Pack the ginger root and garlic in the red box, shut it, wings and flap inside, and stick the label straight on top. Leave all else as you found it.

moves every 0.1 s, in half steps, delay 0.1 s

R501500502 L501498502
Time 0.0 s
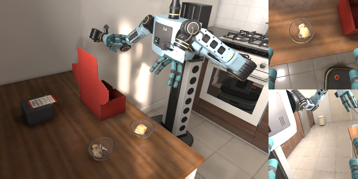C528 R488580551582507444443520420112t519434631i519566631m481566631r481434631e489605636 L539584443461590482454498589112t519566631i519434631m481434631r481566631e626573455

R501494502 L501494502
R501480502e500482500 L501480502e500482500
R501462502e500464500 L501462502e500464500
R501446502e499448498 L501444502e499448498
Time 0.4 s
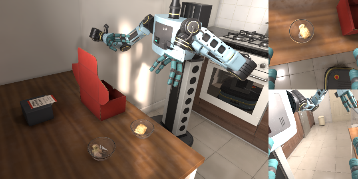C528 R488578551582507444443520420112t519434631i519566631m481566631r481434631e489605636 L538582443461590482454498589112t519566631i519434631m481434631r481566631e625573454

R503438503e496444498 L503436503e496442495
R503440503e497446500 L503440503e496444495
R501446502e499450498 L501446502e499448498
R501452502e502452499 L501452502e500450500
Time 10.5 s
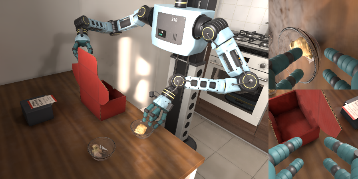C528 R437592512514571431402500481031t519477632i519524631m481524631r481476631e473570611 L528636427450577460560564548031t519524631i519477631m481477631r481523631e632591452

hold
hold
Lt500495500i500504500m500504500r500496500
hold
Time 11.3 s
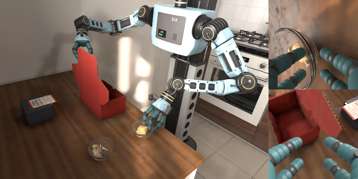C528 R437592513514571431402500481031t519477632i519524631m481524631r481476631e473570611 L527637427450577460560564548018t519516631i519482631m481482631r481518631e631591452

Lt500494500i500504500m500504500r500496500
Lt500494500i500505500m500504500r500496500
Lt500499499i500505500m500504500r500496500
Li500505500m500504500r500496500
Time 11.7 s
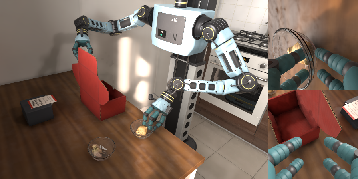C528 R437592513514571431402500481031t519477632i519524631m481524631r481476631e473570611 L527637427450577460560564548006t519509631i519487631m481487631r481513631e631591452

Li500499500m500504500r500496500
Lt500501500i500498500m500504500r500496500
Lt500497499i500506498m500505498r500495498
Lt500494498i500512496m500508496r500491496
L500496500t500493497i500513495m500510495r500490495
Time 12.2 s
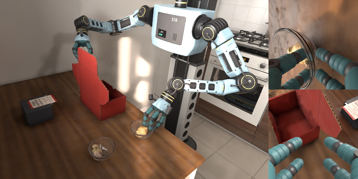C528 R437592513514571431402500481031t519477632i519524631m481524631r481476631e473570611 L527637427450577460560564548006t519511631i519488631m481491631r481510631e631591452

L501480502t500493497m500510495r500489495
L501462502t500492497i500511495m500511495r500488494
L503452500t500492497i500512495m500512494r500487494e502486480
L501454502t500491496i500513493m500514493r500486493
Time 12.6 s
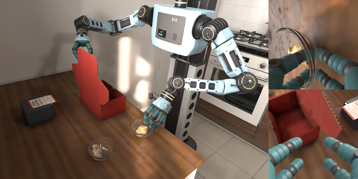C528 R437592512514571431402500481031t519477632i519524631m481524631r481476631e473570611 L527635427450577460560564548001t519509630i519492630m481492630r481509630e631590451

L500468500i500515493m500515493r500485493
Lt500490495i500516492m500516492r500484492
Li500517491m500517491r500483491
Lt500489495i500518491m500518491r500482491
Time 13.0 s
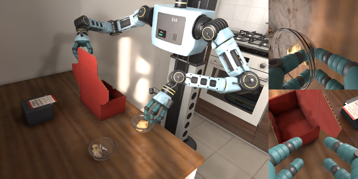C528 R437592512514571431402500481031t519477632i519524631m481524631r481476631e473571611 L527629427450577460560564548000t519508630i519492630m481492630r481508630e631589449

Lt500488495i500519490m500519490r500481490
L500496503t500488494i500520489m500520489r500480489
L489480514504494499500t499487493i500521488m500521488r500478488
L471462528509486495500t499486493i500522487m500522487r500477487
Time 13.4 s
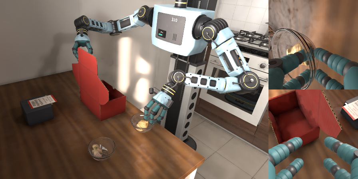C528 R437592512514571431402500481031t519477632i519524631m481524631r481476631e473571611 L527629427450577460560564548000t519508630i519492630m481493630r481508630e631589449

L451440545515476490500i500524486m500523486r500476486
L434424559523470487500t500485492i500525485m500524485
L423414567526468484500i500526484m500525484r500475484
L420414575527468486500t500484491i500526483m500526483r500474484
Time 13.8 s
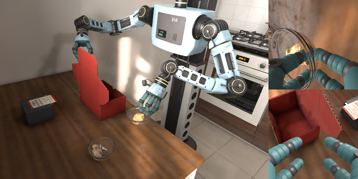C528 R437592512514571431402500481031t519477632i519524631m481524631r481476631e473571611 L520620433459582461557557560000t519507629i519492630m481493630r481508630e616597450

L416426584527468489500t499483491i500527483m500527483r500473483
L413440593529470495500t499482490i500528482m500528482r500472482e342468489
L416458599528472500500i500529481m500528481r500471481e371444468
L418472600528472503500t500481489i500530479m500529480r500470480e392442474
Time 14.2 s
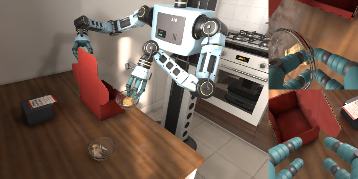C528 R437592513514571431402500481031t519477632i519524631m481524631r481476631e473571611 L503607450472591470545540580000t519507629i519493630m481493630r481508630e579597451

L418480600529474505500e402460512
L418482602531474506500e406474546
L417482604529474507500e414480565
L417484604529474507500
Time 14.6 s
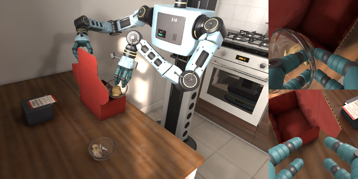C528 R437592513514571431402500481031t519477632i519524631m481524631r481476631e473570611 L489604467475595482530526592000t519507629i519493630m481493630r481508630e562591456

L420488598530472509500
L425496589533472509500e448480560
L440516559534470511500e474490531
L457536530536470512500e499506514
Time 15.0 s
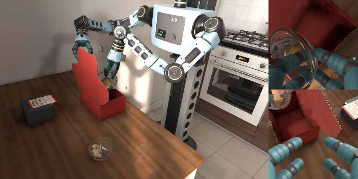C528 R437592513514571431402500481031t519477632i519524631m481524631r481476631e473570611 L476602482474596493515511598000t519507629i519493630m481493630r481508630e553588466

L471552505536470512500
L478558495536472512500
L480558491536472512500
L484554490537472514500
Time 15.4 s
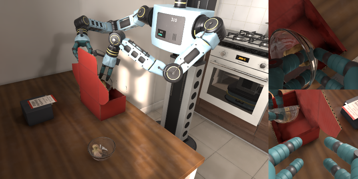C528 R437592513514571431402500481031t519477632i519524631m481524631r481476631e473571611 L468611486468594510496488599000t519507629i519493630m481493630r481508630e555591469

L490542488537472517500
L497530487536474519500
L503518487536476522500
L506512488536478522500
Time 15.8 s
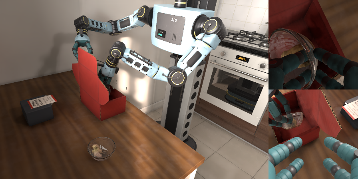C528 R437592513514571431402500481031t519477632i519524631m481524631r481476631e473570611 L466617485459588523484469594000t519507629i519493630m481493630r481508630e560596471

L506508488536478522500
L507506487535478521500
L507504484536478519500
L509502482538478518500
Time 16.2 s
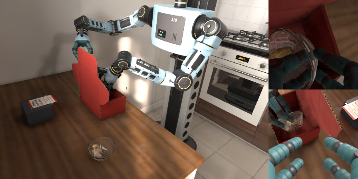C528 R437592513514571431402500481031t519477632i519524631m481524631r481476631e473571611 L466619483445576534477447582000t519507629i519493630m481493630r481508630e569601474

L511500478539478517500
L511500476538478515500
L510498474540480514500
L510498474538480513500
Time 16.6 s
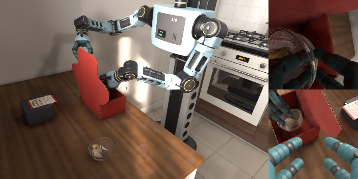C528 R437592513514571431402500481031t519477632i519524631m481524631r481476631e473571611 L467619480432561542474427563000t519507629i519493629m481493629r481508630e575605478

L510498477538480513500
L510498477536482512500
L508498481529484510500
L509498485522488508500
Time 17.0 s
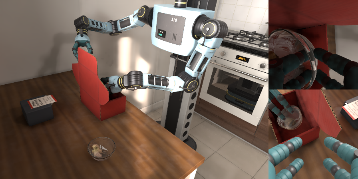C528 R437592513514571431402500481031t519477632i519524631m481524631r481476631e473571611 L468618476423545546474413541000t519507629i519493629m481493629r481508630e579607482

L507498492512492506500
hold
hold
hold
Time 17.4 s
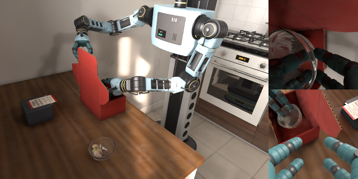C528 R437592513514571431402500481031t519477632i519524631m481524631r481476631e473571611 L469618474419537545475408531000t519507629i519493629m481493629r481508630e581607484

L499490506495504497500
L496478511487510493500
L493466516477516488500
L491458520469520484500
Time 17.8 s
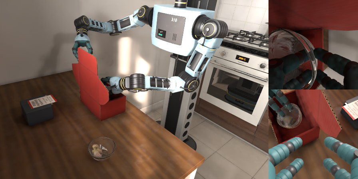C528 R437592513514571431402500481031t519477632i519524631m481524631r481476631e473571611 L468616475422542546474411536000t519507629i519493629m481493629r481508630e580607483

L492454522465522482500
L492452522464522481500
L494454521464522481500
L496456521462524482500
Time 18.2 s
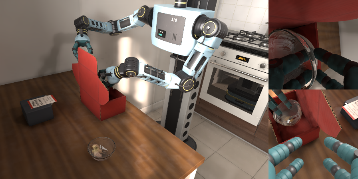C528 R437592513514571431402500481031t519477632i519524631m481524631r481476631e473571611 L466609479433559545471423557000t519507629i519493629m481493629r481508630e573604477

L503464516463526483500
L510470512463526486500
L513476510464526488500
L515476509464528488500t498481489i501530479m501529480r501470480
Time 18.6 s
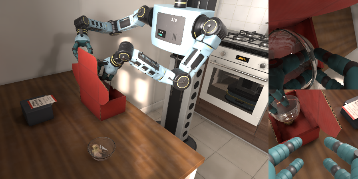C528 R437592513514571431402500481031t519477632i519524631m481524631r481476631e473571611 L467604482446575539474442577000t519507629i519493629m481493629r481508630e564598471

L515478509463528486500i501530479m501529480r501470480
L515478509463528486500t499481489i501530479m501529480r501470480
L513478510464526488500i501530479m501529480r501470480e464462475
L515478509464528488500i501530479m501529480r501470480
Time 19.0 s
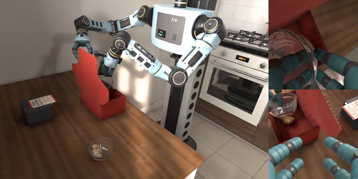C528 R437592513514571431402500481031t519477632i519524631m481524631r481476631e473571611 L469600483458586529484462591000t519507629i519493629m481493629r481508630e559593467

L518480506464528488500i501530479m501529480r501470480
L523482500464528488500i501530479m501529480r501470480
L535492479463528489500i501530479m501529480r501470480e492474468
L550502457464528491500i501530479m501529480r501470480e515478439
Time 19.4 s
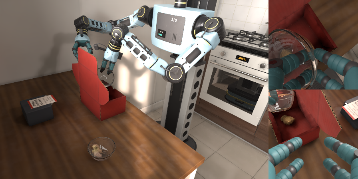C528 R437592513514571431402500481031t519477632i519524631m481524631r481476631e473571611 L473598483470594513500487599000t519507629i519493629m481493629r481508630e553586462

L564510436464528493500i501530479m501529480r501470480e537474409
L572516424465530495500i501530479m501529481r501470480e553464390
L575518418465530495500i501530479m501529481r501470480e565452386
L577520417465530495500i501530479m501529481r501470480e571444394
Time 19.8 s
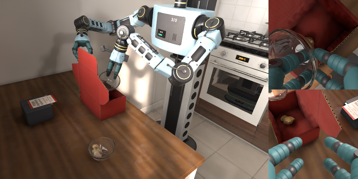C528 R437592512514571431402500481031t519477632i519524631m481524631r481476631e473571611 L484600471473596496518509598000t519507629i519493629m481493629r481508630e562581444

L580520417464530493500i501530479m501529481r501470480e575454411
L580520417465530492500i501530479m501529481r501470480e578468431
L580520417465530492500i501530479m501529481r501470480e582478446
L578522419465530495500i501530479m501529481r501470480
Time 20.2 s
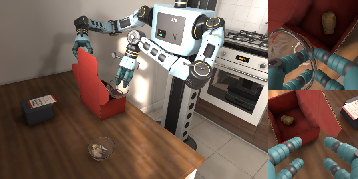C528 R437592513514571431402500481031t519477632i519524631m481524631r481476631e473571612 L496603458474595482533527590000t519507629i519493629m481493629r481508630e572575433

L581532416466532496500i501530479m501529481r501470480
L583544418469534500500i501530479m501529481r501470480
L585562421473534501500i501530479m501529481r501470480
L585574426477534503500i501530479m501529481r501470480
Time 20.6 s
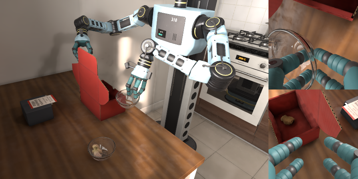C528 R437592513514571431402500481031t519477632i519524631m481524631r481476631e473570612 L509610443470590468550543575000t519507629i519493629m481493629r481508630e590572426

L584584429481534505500i501530479m501529481r501470480
L580586433484534505500i501530479m501529481r501470480
L565584447488528504500i501530479m501529481r501470480
L547578462493520503500i501530479m501529481r501470480
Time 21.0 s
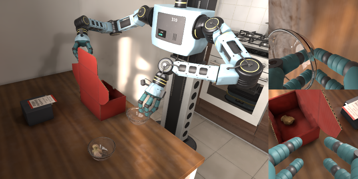C528 R437592512514571431402500481031t519477632i519524631m481524631r481476631e473570611 L523624430461585465562552558000t519507629i519493629m481493629r481508630e614567424

L526568481i501530479m501529481r501470480
L512556493498504501500t499485492i501524485m501522486r501477486
L504536499498502501500t500495498i500509496m500508496r500492496
Lt500501500i500499500m500499500r500501500
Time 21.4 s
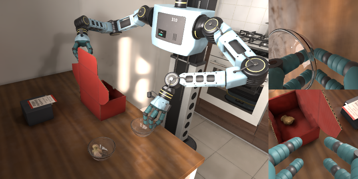C528 R437592512514571431402500481031t519477632i519524631m481524631r481476631e473570611 L527637427457584466566554552000t519508629i519493629m481493630r481508630e621566426

Lt500503500i500497500m500497500r500503500
L501498502t500504500i500495500m500495500r500504500
Lt500513500i500487500m500486500r500513500
Lt500514501i500487501m500486501r500513501
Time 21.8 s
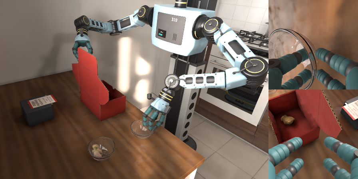C528 R437592512514571431402500481031t519477632i519524631m481524631r481476631e473570611 L527637427457584466566555552007t519512630i519489630m481489630r481512630e621566426

Lt500509501m500490501r500509501
Lm500496501
hold
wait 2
L508478507
